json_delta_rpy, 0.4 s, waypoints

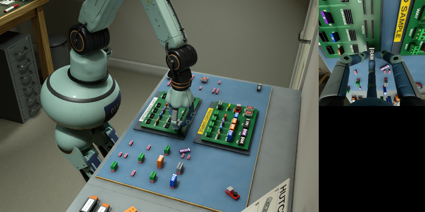R 391 -159 923, 0 0 -100, 85 -52 0, 14, tips 0 -15 146, 13 7 147, -13 8 145. Base. Camera 677 -1129 1684, -29 78 -56, 94 35 1

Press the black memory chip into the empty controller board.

{"arm": {"position": {"x": -2.1, "y": 5.6, "z": -8.0}, "rotation": {"roll": 0.3, "pitch": 0.3, "yaw": 2.6}, "grip": 0.00, "thumb": {"thumb_x": 0.0, "thumb_y": 7.1, "thumb_z": -3.1}, "index": {"index_x": -9.4, "index_y": -5.9, "index_z": -5.4}, "middle": {"middle_x": 7.2, "middle_y": -4.1, "middle_z": -3.7}}, "base": {"forward": 0.1, "left": 0.2, "turn_left": 0.0}}
